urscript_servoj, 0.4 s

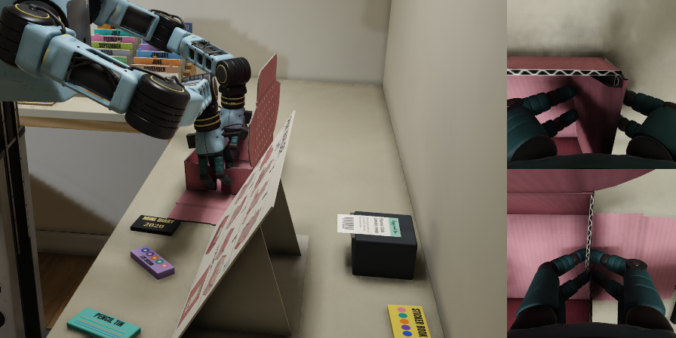R joints 69 24 -96 106 -125 83 8, 417 -36 28, 21 -3 -98, -22 -98 -1, 0, tips 17 -10 130, 19 3 123, -19 7 127, -19 -7 127. L joints 54 45 -75 102 63 -85 -48, 442 183 10, 1 2 -100, 23 97 2, 34, tips 19 25 110, 19 -25 109, -19 -25 109, -19 25 109. Torso joints 705. Base. Camera 451 -1452 655, 3 92 -39, 100 -2 3
servoj([1.2049, 0.4274, -1.6692, 1.8530, -2.1788, 1.4479, 0.1478]) # right
rq_move(255) # right
set_thumb([0.017, -0.010, 0.130]) # right
set_index([0.019, 0.003, 0.123]) # right
set_middle([-0.019, 0.007, 0.127]) # right
set_ring([-0.019, -0.007, 0.127]) # right
servoj([0.9464, 0.7913, -1.3159, 1.7881, 1.0922, -1.4753, -0.8380]) # left
rq_move(178) # left
set_thumb([0.019, 0.025, 0.110]) # left
set_index([0.019, -0.025, 0.109]) # left
set_middle([-0.019, -0.025, 0.109]) # left
set_ring([-0.019, 0.025, 0.109]) # left
set_torso([0.705])
set_base([0.000, 0.000, 0.0000])

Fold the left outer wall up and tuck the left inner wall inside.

servoj([1.2037, 0.4115, -1.6722, 1.8323, -2.1739, 1.4542, 0.1426]) # right
rq_move(254) # right
set_thumb([0.017, 0.003, 0.123]) # right
set_index([0.019, -0.009, 0.116]) # right
set_middle([-0.019, -0.005, 0.120]) # right
set_ring([-0.019, 0.006, 0.120]) # right
servoj([0.9399, 0.7886, -1.3123, 1.7742, 1.1022, -1.4617, -0.8508]) # left
rq_move(179) # left
set_index([0.019, -0.026, 0.109]) # left
set_base([0.000, 0.000, 0.0002])
